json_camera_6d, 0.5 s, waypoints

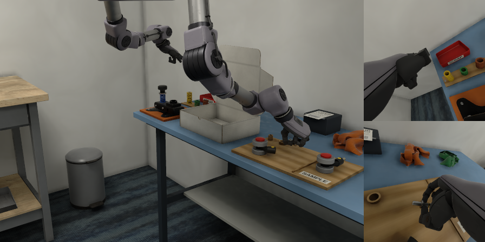R 399 90 1338, -3 83 56, 99 11 -10, 0, tips 15 35 108, 22 55 109, 5 44 65, -12 41 57, -27 38 53. L -51 -286 2028, 1 95 30, -70 22 -68, 0, tips 55 -91 68, 30 -143 97, 5 -40 64, -20 -145 97, -44 -122 85. Base. Camera 1342, -1 -95 -30
{"right": {"position": [0.399, 0.090, 1.338], "rotation": [0.146, -0.550, 0.823, 0.989, 0.107, -0.104], "gripper": 0.000, "thumb": [0.015, 0.035, 0.108], "index": [0.022, 0.055, 0.109], "middle": [0.005, 0.044, 0.065], "ring": [-0.012, 0.041, 0.057], "little": [-0.027, 0.038, 0.053]}, "left": {"position": [-0.051, -0.286, 2.028], "rotation": [0.714, 0.207, -0.669, -0.700, 0.219, -0.679], "gripper": 0.000, "thumb": [0.055, -0.091, 0.068], "index": [0.030, -0.143, 0.097], "middle": [0.005, -0.040, 0.064], "ring": [-0.020, -0.145, 0.097], "little": [-0.044, -0.122, 0.085]}, "base": [0.000, 0.000, 0.000]}

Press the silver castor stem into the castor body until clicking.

{"right": {"position": [0.419, -0.018, 1.367], "rotation": [-0.327, -0.451, 0.830, 0.943, -0.100, 0.317], "gripper": 0.000, "thumb": [0.017, 0.044, 0.104], "index": [0.021, 0.046, 0.104], "middle": [0.005, 0.044, 0.064], "ring": [-0.012, 0.043, 0.055], "little": [-0.027, 0.039, 0.052]}, "left": {"position": [-0.084, -0.260, 1.931], "rotation": [0.606, 0.232, -0.761, -0.795, 0.184, -0.577], "gripper": 0.000, "thumb": [0.055, -0.091, 0.068], "index": [0.030, -0.143, 0.096], "middle": [0.005, -0.041, 0.064], "ring": [-0.020, -0.145, 0.097], "little": [-0.044, -0.122, 0.085]}, "base": [0.000, 0.000, 0.000]}
